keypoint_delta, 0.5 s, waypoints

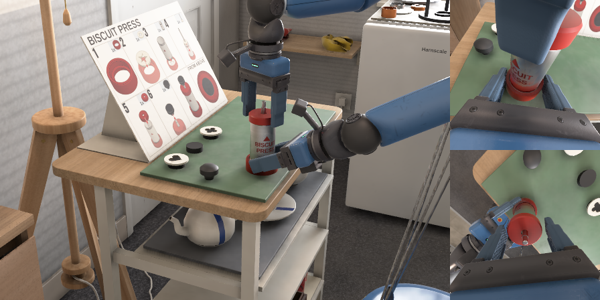R 79 447 1142, 0 100 0, -65 0 76, 71. L 86 545 1138, -76 45 46, 52 1 85, 66. Base. Camera 579, 0 42 91, 100 0 0

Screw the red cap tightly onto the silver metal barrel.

R501499500529501551470501450 L500500500496500493505500508 B500500500
